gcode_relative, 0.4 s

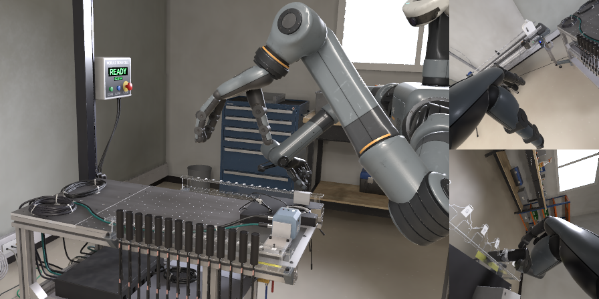R 363 -567 56, -59 3 -81, -26 -95 16, 11, tips 16 28 124, 25 66 125, 6 45 63, -14 43 57. L 462 393 414, 0 0 -100, -100 0 0, 96, tips 17 13 122, 29 -106 123, 6 -107 125, -18 -107 121. Base. Camera 299 1212 570, 21 -95 -21, -97 -22 3

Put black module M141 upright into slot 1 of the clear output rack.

T1 G91 G1 X-0.2 Y0.4 Z34.5 A0.0 B0.0 C0.0 S25.0
T1 M100 (thumb) -0.2 -11.3 0.1
T1 M100 (index) 1.2 10.4 0.2
T1 M100 (middle) 0.0 -0.7 4.8
T1 M100 (ring) -0.1 -1.5 4.6
